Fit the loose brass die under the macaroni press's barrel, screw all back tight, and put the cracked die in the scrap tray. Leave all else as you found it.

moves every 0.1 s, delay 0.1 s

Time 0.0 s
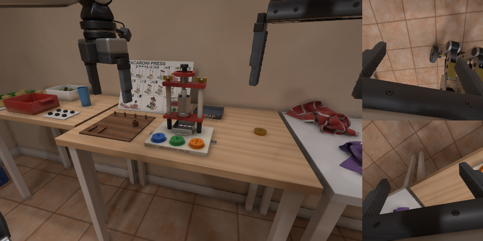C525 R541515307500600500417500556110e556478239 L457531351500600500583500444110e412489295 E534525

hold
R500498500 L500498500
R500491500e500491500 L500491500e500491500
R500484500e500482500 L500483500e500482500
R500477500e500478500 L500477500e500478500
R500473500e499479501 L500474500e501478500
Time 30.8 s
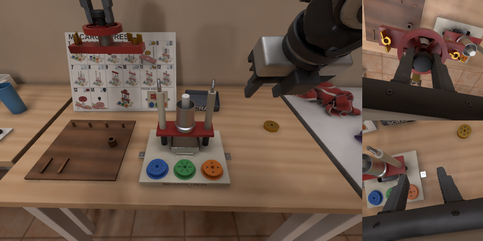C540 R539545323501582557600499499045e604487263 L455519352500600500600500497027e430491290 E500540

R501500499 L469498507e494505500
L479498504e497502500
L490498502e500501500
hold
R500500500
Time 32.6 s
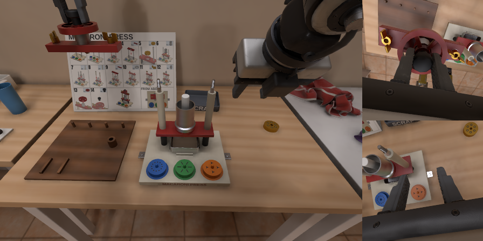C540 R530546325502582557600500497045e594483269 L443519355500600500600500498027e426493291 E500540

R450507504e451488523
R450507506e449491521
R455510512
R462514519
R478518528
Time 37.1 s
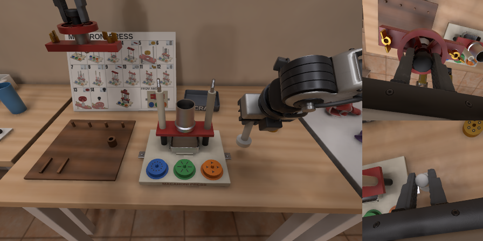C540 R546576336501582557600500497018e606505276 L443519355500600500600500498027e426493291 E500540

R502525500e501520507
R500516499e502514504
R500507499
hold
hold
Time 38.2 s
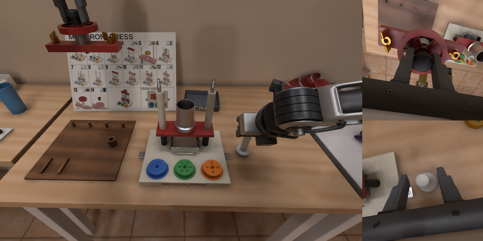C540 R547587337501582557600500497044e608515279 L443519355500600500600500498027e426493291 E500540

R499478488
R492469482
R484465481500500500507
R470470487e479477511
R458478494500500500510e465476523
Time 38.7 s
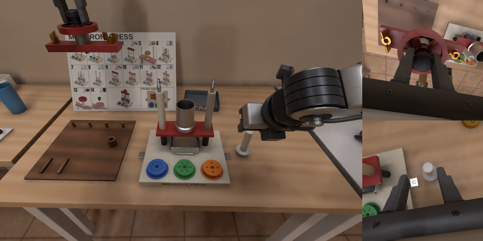C540 R544574330501582557600500498046e609510276 L443519355500600500600500498027e426493291 E500540

R453482498e458480526
R452483499500500500506e456482523
R452483498e455483519
R453483499500500500504e455486516
R455487506e457492514
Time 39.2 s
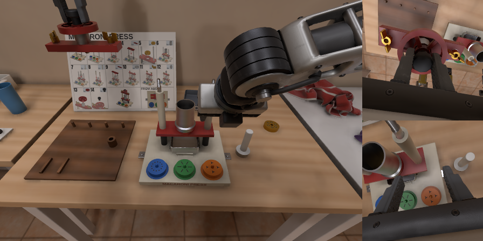C540 R516562328502582557600500497066e582497290 L443519355500600500600500498027e426493291 E500540

R460494514e462498513
R476506524
R492516531
R500519527
R501516517
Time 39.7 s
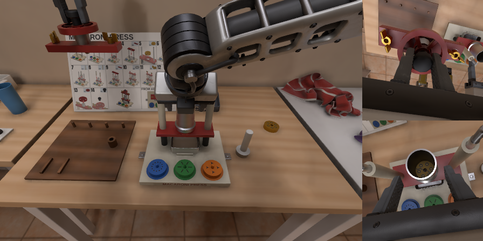C540 R502565339502582557600500497066e570501296 L443519355500600500600500498027e426493291 E500540

R501510508
R501505504
hold
hold
R501499499500500500460
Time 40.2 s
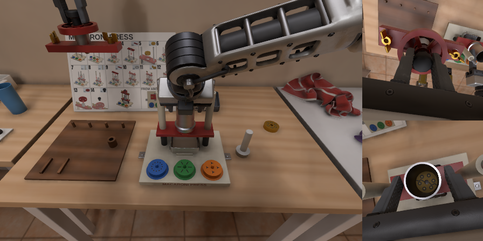C540 R502569343502582557600500497066e569503297 L443519355500600500600500498027e426493291 E500540

R500499499500500500460
R500500500500500500460
R500500500500500500490
R500500500500500500490
R500500500500500500490
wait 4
R500487500
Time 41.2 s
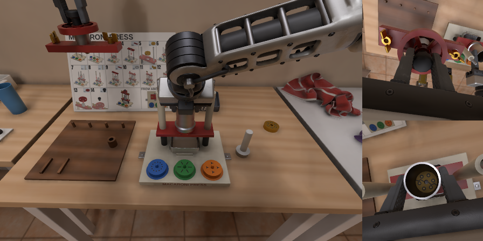C540 R502569343502582557600500498050e569503297 L443519355500600500600500498027e426493291 E500540

R500474497
R500470486
R501477473e505482489
R508491464500503500500e507485490
R517504461500507500500e510491492
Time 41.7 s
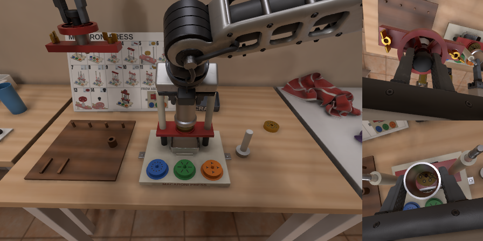C540 R503558337501582557600500498050e571497293 L443519355500600500600500498027e426493291 E500540

R528515469499510500500e514498494
R538521479499514500500
R543523487499516500500
R544523491499516500500
R544523492500516500500
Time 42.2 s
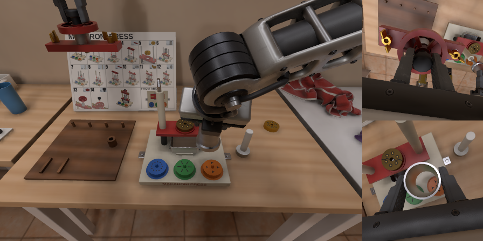C540 R519566322513583555597500477050e580497290 L443519355500600500600500498027e426493291 E500540

R544524491501515500500e521509494
R541526492501515499500
R536527493501513499500
R523530495500508499500
R509530497
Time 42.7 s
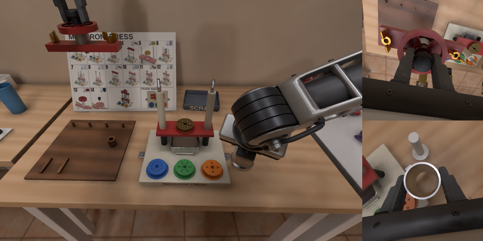C540 R542581318528582550587500451050e591504288 L443519355500600500600500498027e426493291 E500540

R501523499500501500500
R499514499
R500506499
hold
R500499500
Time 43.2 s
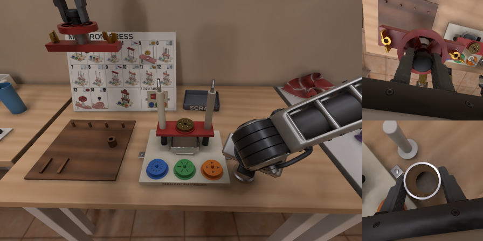C540 R544592318530582549585500448050e590511292 L443519355500600500600500498027e426493291 E500540

hold
R500500500500500500516
hold
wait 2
R499498498
R496489493e495491499
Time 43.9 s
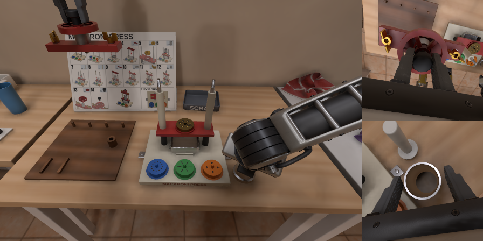C540 R544592318530582549585500448066e590511292 L443519355500600500600500498027e426493291 E500540

R492478489500499500500e494482496
R482469489500496500500e491479496
R471467493499492500500
R461474505499487500500
R453483517499482500500
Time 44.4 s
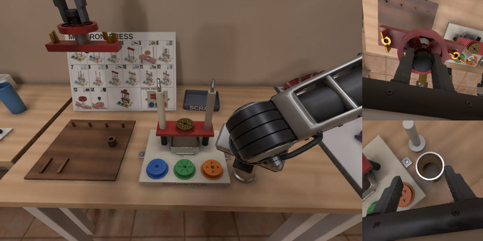C540 R534578314525582551590500456066e584501291 L443519355500600500600500498027e426493291 E500540

R449487522499480501500
R450488522500480501500e476496507
R453490525502481500500
R457495530502483500500
R473507535501489501500
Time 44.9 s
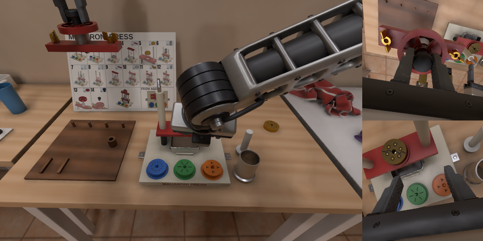C540 R507572327506582556600499490066e570501296 L443519355500600500600500498027e426493291 E500540

R490518538501495501500
R499521531501498500500
R501518520
R502511511e498505502
R501506505
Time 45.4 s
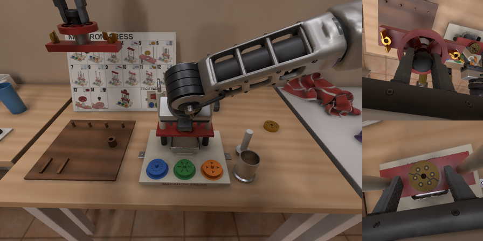C540 R502580342502582557600499498066e568509299 L443519355500600500600500498027e426493291 E500540

hold
R501500500500500500460
R501500499500500500460
R500500499500500500460
R500500499500500500490
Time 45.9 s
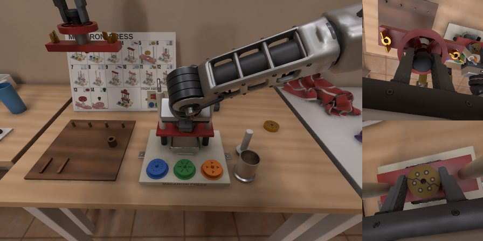C540 R502581343502582557600499498050e567509299 L443519355500600500600500498027e426493291 E500540

R500500500500500500490
R500500500500500500490
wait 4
R500488499
R500477497
R500474485
R500478471
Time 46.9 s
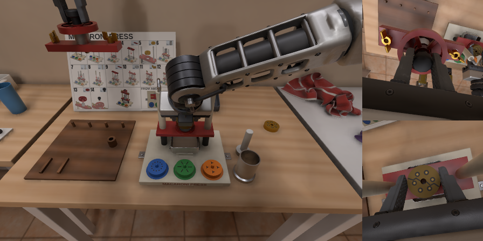C540 R502574340502582557600500498050e569505298 L443519355500600500600500498027e426493291 E500540

R502485461500498500500e506484492
R507493460499495500500e512487491
R524498474496488499500e536496487
R541500488494480498500e561504478
R550500495495476499500e573512468
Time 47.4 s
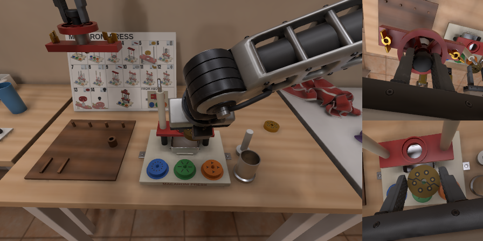C540 R512570324493585553599498516050e585501290 L443519355500600500600500498027e426493291 E500540

R549500496496475500500e570518461
R546500500497474500500e560521457
R543499506498473500500
R535499518500473501500
R526499529502473502500
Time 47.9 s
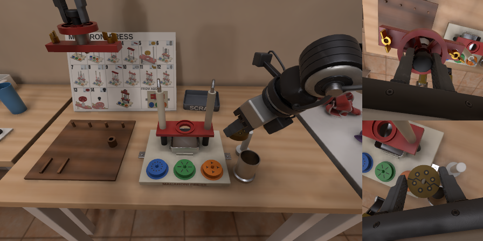C540 R536570327469587539579501561050e615513270 L443519355500600500600500498027e426493291 E500540

R518499538503473502500
R511498545504474503500
R506498549505478503500
R505499550504485503500
R505510544503492502500
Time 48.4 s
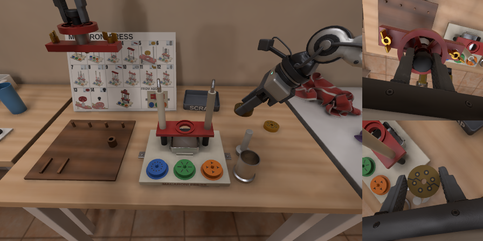C540 R542570349451583527549501587050e613519274 L443519355500600500600500498027e426493291 E500540

R504528532e483513521
R503542520501499499500
R502548512
R501548507
R501543503
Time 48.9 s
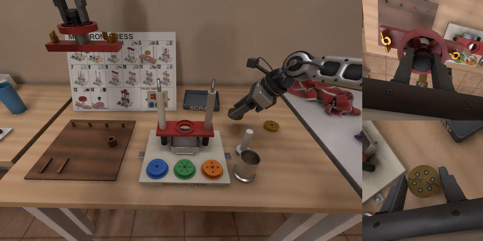C540 R544592363449582525544500590050e604531286 L443519355500600500600500498027e426493291 E500540

R501533501
R501522500
R500511499
R499504499
hold
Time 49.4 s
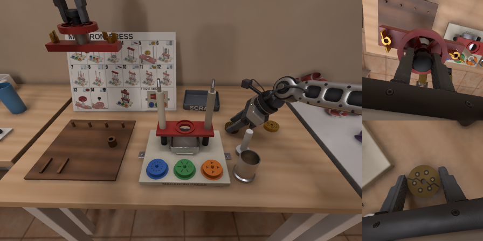C540 R544603363449582526545500590050e602536287 L443519355500600500600500498027e426493291 E500540

hold
hold
R500500499500500501515
hold
hold
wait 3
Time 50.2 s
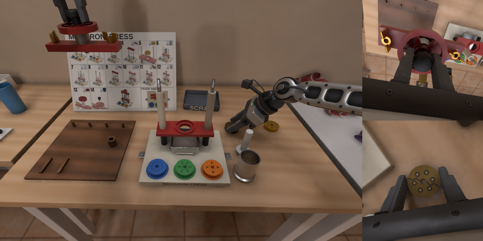C540 R544603363449582526545500589050e602537287 L443519355500600500600500498027e426493291 E500540

hold
hold
R503494499
R509485496
R516476494500503499500
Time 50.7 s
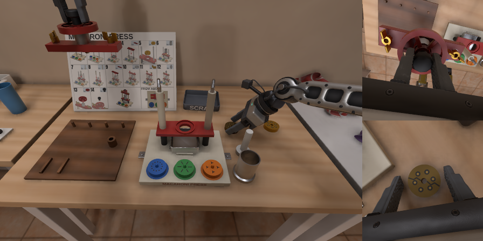C540 R545601363448582526545500590065e604535286 L443519355500600500600500498027e426493291 E500540

R524470492498508498500e517478483
R529475492497515497500e517477482
R531488494496524496500e513480485
R530497496496529496500
R530499498498530497500
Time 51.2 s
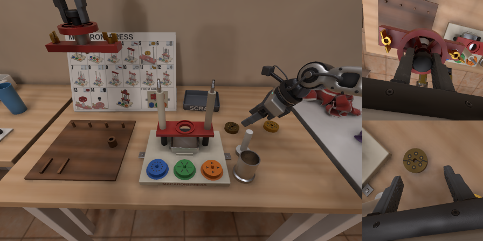C540 R559591359462586535568501573065e612524277 L443519355500600500600500498027e426493291 E500540

R530500498499531498503
R529500498501532499500
R529500498503531500500
R528499498504530501500e509505488
R525499498505526502500e509511489
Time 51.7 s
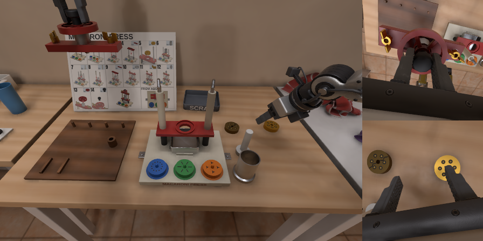C540 R575590358489585551597499524068e617522270 L443519355500600500600500498027e426493291 E500540

R519499498505520502500
R512499499504512501500
R505500500502505500500
hold
hold
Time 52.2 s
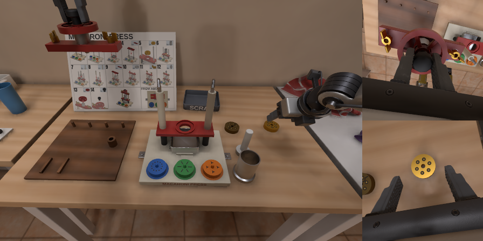C540 R582590358501582558600500498068e619524268 L443519355500600500600500498027e426493291 E500540

hold
R500508504
R500517510
R500522514
R500522515
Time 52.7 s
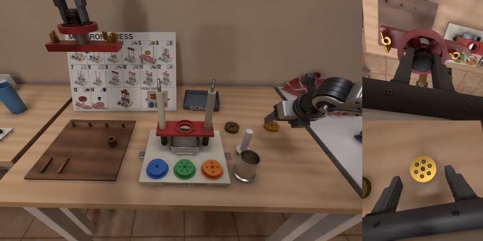C540 R582595361501582558600500498068e617525270 L443519355500600500600500498027e426493291 E500540

R500518512
R500513508
R500507505
R500503503
hold
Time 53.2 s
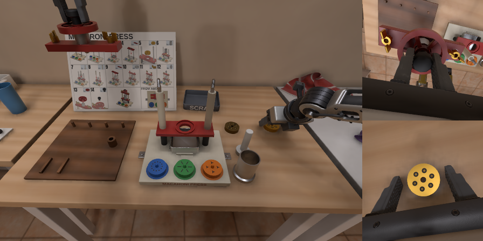C540 R582603366501582558600500498068e613529276 L443519355500600500600500498027e426493291 E500540

hold
R500500499500501500460
R500500499500501500460
R500499500500500500460
R500499500500499500490
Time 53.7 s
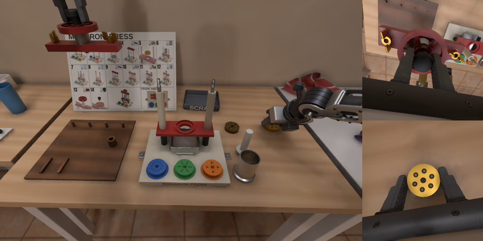C540 R582603366502582558600500497050e613529276 L443519355500600500600500498027e426493291 E500540

R500499500500500500490
R501499500500500500490
hold
hold
R500499499
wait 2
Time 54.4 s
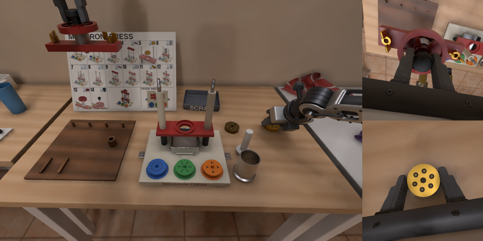C540 R582603366501582557600500498050e613529276 L443519355500600500600500498027e426493291 E500540

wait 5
R499486499
R499473499e503488495
R498460498e504481492
R496453496
R493451492
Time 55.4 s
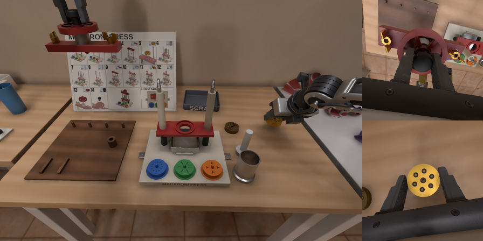C540 R582593365501582558600500498050e614524274 L443519355500600500600500498027e426493291 E500540

R489454487
R480462479
R473472472
R469485467
R466494465e499493498
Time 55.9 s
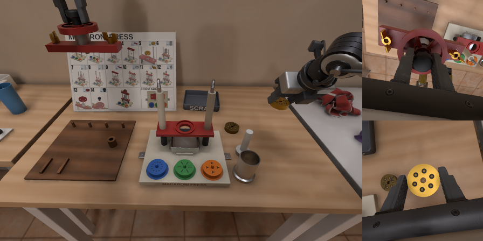C540 R573571356501582558600500498050e617517268 L443519355500600500600500498027e426493291 E500540

R465499463e497492501
R465500463e495492504
R465500464e492492508
R464500465e488491513
R460499469e481488520
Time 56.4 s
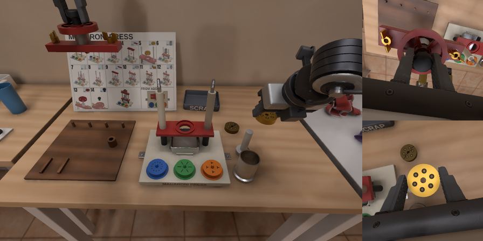C540 R554569336502582558600500498050e615513269 L443519355500600500600500498027e426493291 E500540

R457500474e472486527
R454500482e464485532
R452500489e456488534
R450499496e452489532
R450499500e450493528
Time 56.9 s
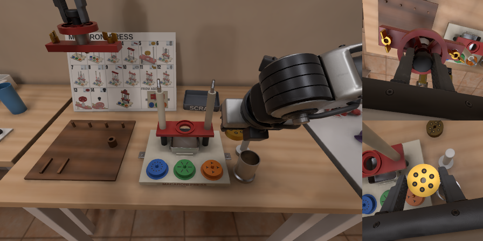C540 R530570324502582558600500498050e598506284 L443519355500600500600500498027e426493291 E500540

R450499501e450495523
R452501503e452497518
R465508510
R479515518
R492514531
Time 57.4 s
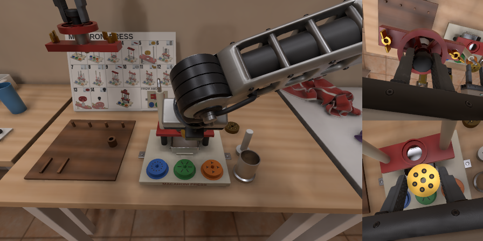C540 R505571326502582557600500498050e573504297 L443519355500600500600500498027e426493291 E500540

R499508539
R502507532
R502508519500500500500
R501505508
hold
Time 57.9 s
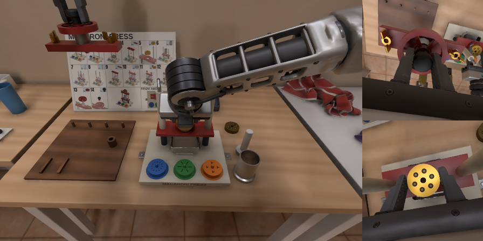C540 R502577342501582557600500498050e570511300 L443519355500600500600500498027e426493291 E500540

hold
hold
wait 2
R501501499
R501502499
R500503499
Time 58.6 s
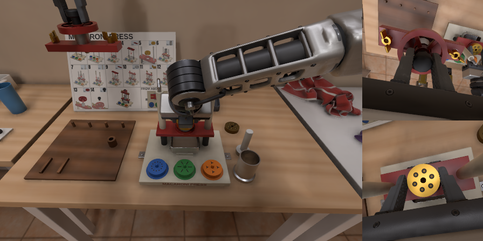C540 R503578342501582557600500498050e570511300 L443519355500600500600500498027e426493291 E500540

R500503499
R500503500
R500503500
R500503500
R500502499
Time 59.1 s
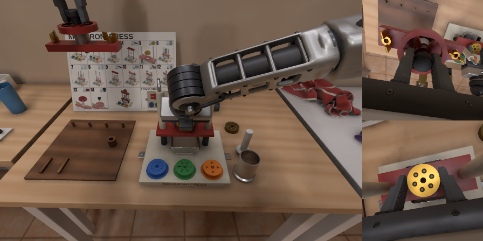C540 R503581342501582557600500498050e569513300 L443519355500600500600500498027e426493291 E500540

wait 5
R500500499
hold
hold
R500501500500500500515
hold
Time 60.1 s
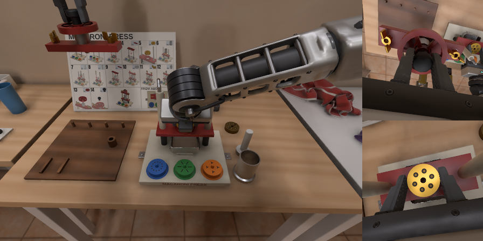C540 R502581342501582558600500498064e569513300 L443519355500600500600500498027e426493291 E500540

hold
hold
R500495496e500493498
R500486491
R500476484500501500500
R500471475499502500500
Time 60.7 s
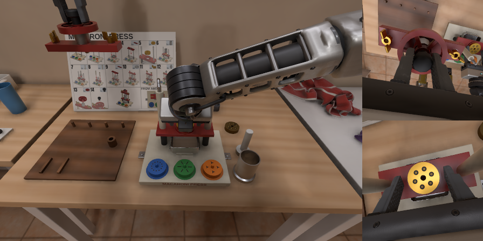C540 R502578341501582558600500498065e569510299 L443519355500600500600500498027e426493291 E500540

R504478468499506500503
R511495463499511500500
R522507465499514500500
R535510474499515500500e514497495
R543511480499515500500e523498493
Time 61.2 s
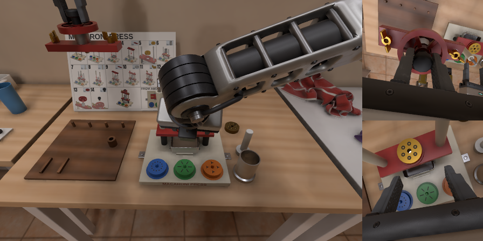C540 R509572322511583555598500480068e573504296 L443519355500600500600500498027e426493291 E500540

R545511482499515500500
R544510482500515499503
R543510482501514499500
R538509485501512499500
R528506489501509499500
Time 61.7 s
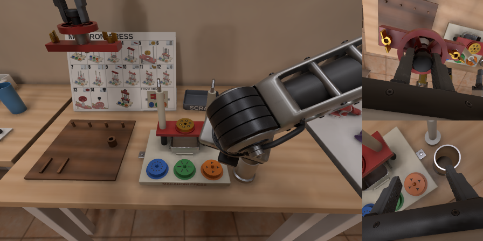C540 R531577313524583551590500457071e585506293 L443519355500600500600500498027e426493291 E500540

R517504493500506499500e508500496
R507502497
R501500499
R500499500500500500500
R500499500
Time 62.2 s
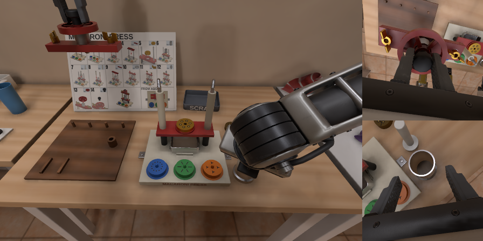C540 R540579310530582549585500448071e589507291 L443519355500600500600500498027e426493291 E500540

R501504502
R504512507
R507519511
R509523513
R508521512
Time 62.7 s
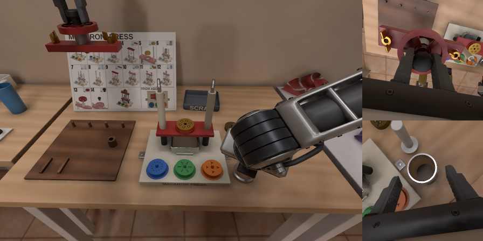C540 R542585314530582549585500448071e591510291 L443519355500600500600500498027e426493291 E500540

R506516509
R503510505
R502505502
R501502501
hold
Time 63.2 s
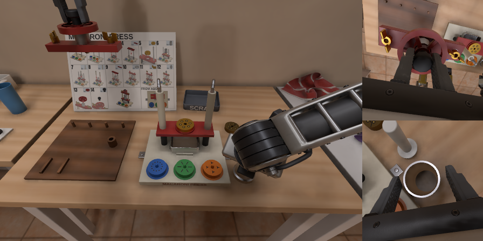C540 R544592317530582549585500448071e592515292 L443519355500600500600500498027e426493291 E500540

R500500500
R500500500500500500460
R500500500500500500460
R500499500500500500460
R500499499500500500490e498496500
R500499499500500500490
